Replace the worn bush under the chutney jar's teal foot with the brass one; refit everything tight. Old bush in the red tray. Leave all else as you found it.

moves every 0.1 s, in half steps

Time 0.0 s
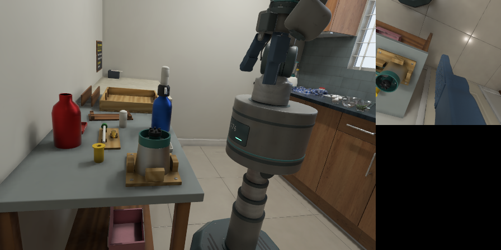C518 R551517384500600500533500406090e583404460

R501498503
B505498500
B516492500
B529485500
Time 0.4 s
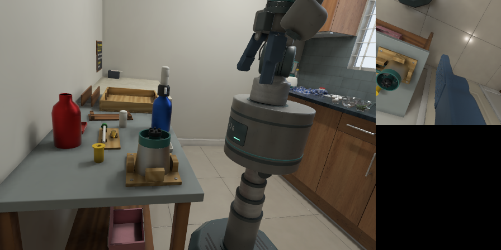C518 R547517384500600500533500406090e580404461

B536482500
B532484500
B519491500
hold
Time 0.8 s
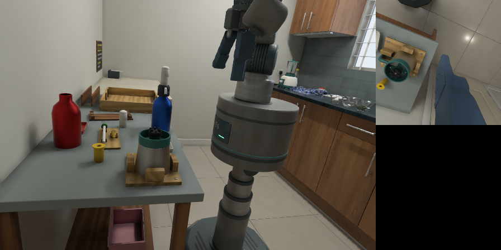C518 R533518386501600500533499405090e566404462

hold
hold
hold
hold
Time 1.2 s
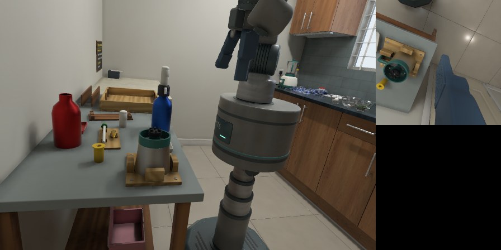C518 R534517386500600500533500406090e567404462

hold
R503496503
hold
hold
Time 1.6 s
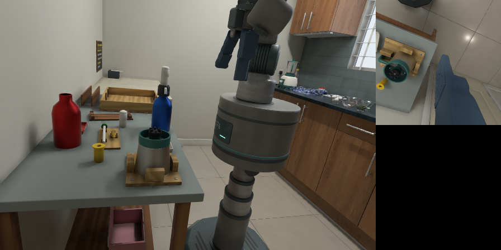C518 R535517386500600500533500406090e567404462

R499498504500502500460
R485506507500508500460
R467518510500516500460
R441530515500534500460
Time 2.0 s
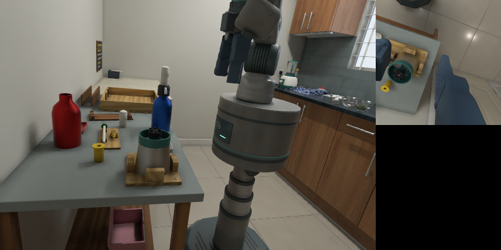C518 R530520387500600500524500403050e565405461

R420536519500552500479
R405538524500568502500
R403540525500578502500
R405540524500584502500
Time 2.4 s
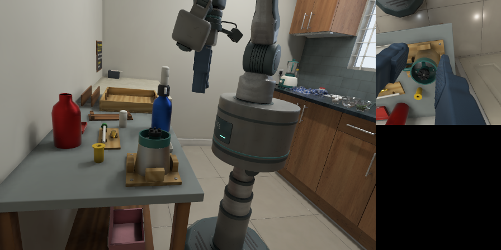C518 R510529391501600500473500404043e555408456

R407542522500586502500
R406546522501584502500
R407552522501582502500
R418560521501574502500
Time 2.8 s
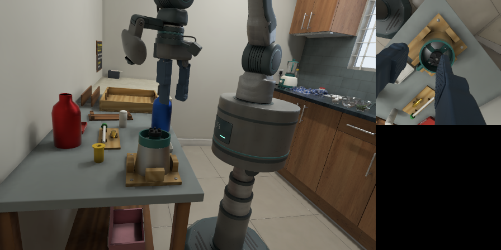C518 R490540396502600500422501437043e542415451

R431564517500562503500
R456558513500542503500
R480546507501526503500
R495524502
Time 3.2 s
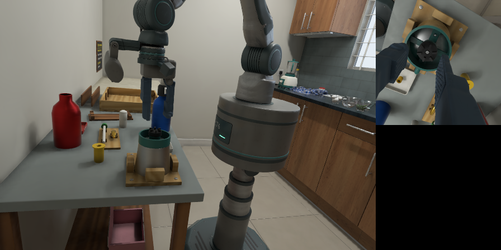C518 R481552397501600500408501461043e532422447

R499506502
R501496503499500502500
hold
hold
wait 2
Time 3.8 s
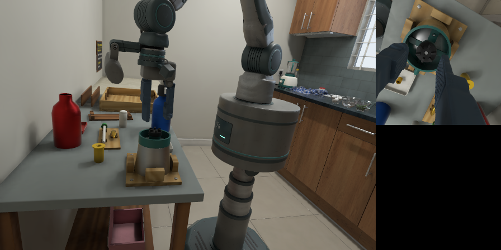C518 R481552397500600500408500461043e532423446

R503496503
hold
R502496505
hold
R501496503
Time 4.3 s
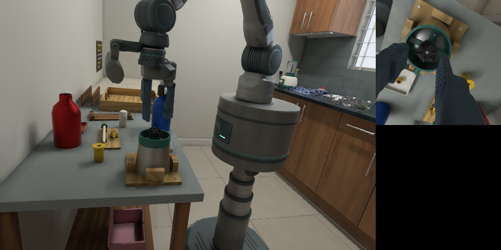C518 R481552398500600500408500461043e532422447

hold
R501504503
R502514505
R502528505
R501540503
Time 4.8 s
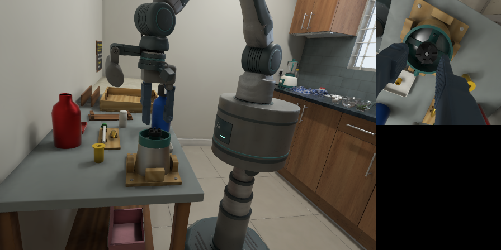C518 R481555398500600500408500461043e531424446

R501544503
R501536503
R503520503
R503506503
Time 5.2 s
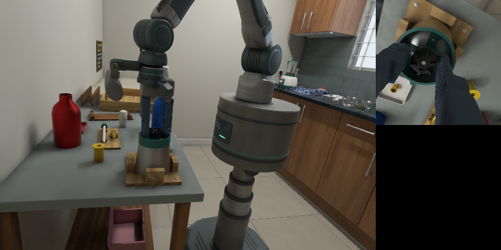C518 R481563398500600500408500461043e528427443

R503498503500500500481
R503496503
R504498502
R504498502
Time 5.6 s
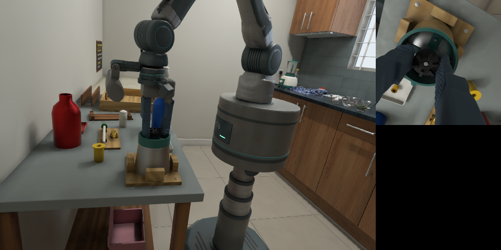C518 R482563398500600500408500461035e528427443

hold
hold
hold
hold
R503498499498480499500
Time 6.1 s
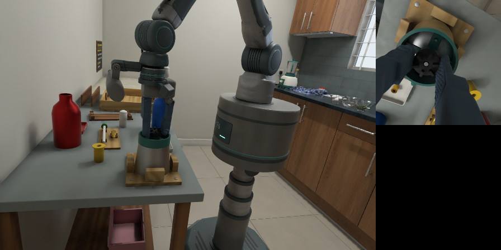C518 R482563398500600500408500460034e528427443

R503498497498460499500
R507496495500436500500
R511496493500416500500
R513496493498400499500
